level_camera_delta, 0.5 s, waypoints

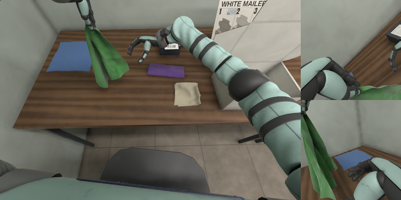R -70 386 413, -61 58 -54, -66 0 75, 52, tips 12 7 104, 17 71 105, 4 72 105. L -180 232 380, 0 100 0, 11 0 -99, 0, tips 13 -32 104, 18 -41 105, 3 -37 105. Base. Head 6 54. Camera 565, -1 88 47, 100 1 0

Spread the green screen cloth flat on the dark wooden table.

R469531472500500500501t500501500i500500500m500500500 L500500500t505465479i496524485m501511493 B500500500
